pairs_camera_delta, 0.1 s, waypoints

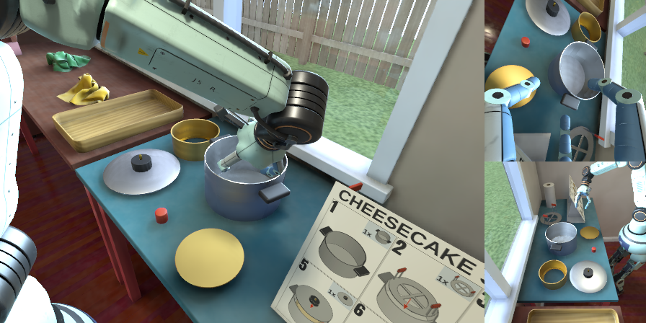R 9 -9 607, -25 23 94, 85 -41 33, 83, tips 0 -53 147, 41 24 146, -42 24 146. Base. Camera 646, 6 -80 -59

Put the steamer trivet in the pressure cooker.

position x=+42 y=-18 z=+28 rotation rx=-11.7 ry=+10.2 rz=-12.8 grip=+7 thumb thumb_x=+0 thumb_y=+0 thumb_z=-1 index index_x=+5 index_y=+2 index_z=+0 middle middle_x=-5 middle_y=+2 middle_z=+0
